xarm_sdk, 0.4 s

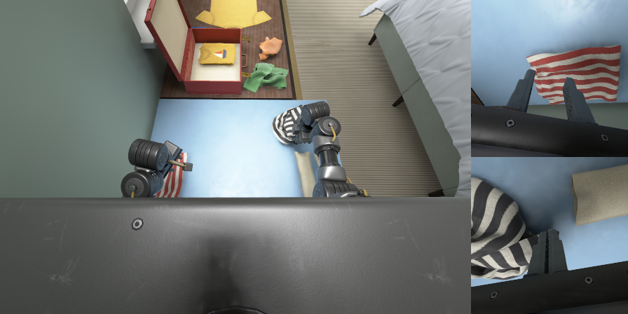R 533 -281 853, 4 0 -100, -100 0 -4, 2. L 373 218 971, 28 -1 -96, -83 51 -24, 40. Base. Head 0 66. Camera 110 0 1618, 41 0 -91, 0 -100 0
right.set_servo_cartesian([533.0, -280.9, 853.4, -177.8, -0.2, -90.2])
right.set_gripper_position(12)
left.set_servo_cartesian([373.1, 218.3, 970.8, -165.7, 7.9, -119.6])
left.set_gripper_position(308)
base.move(0.0, 0.0, 0.0)
head.move(-0.1, 66.1)

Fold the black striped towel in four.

right.set_servo_cartesian([541.9, -266.9, 916.5, -172.7, 0.0, -90.2])
right.set_gripper_position(10)
left.set_servo_cartesian([373.1, 218.4, 970.8, -165.7, 7.9, -119.6])
base.move(-0.1, 0.0, 0.0)
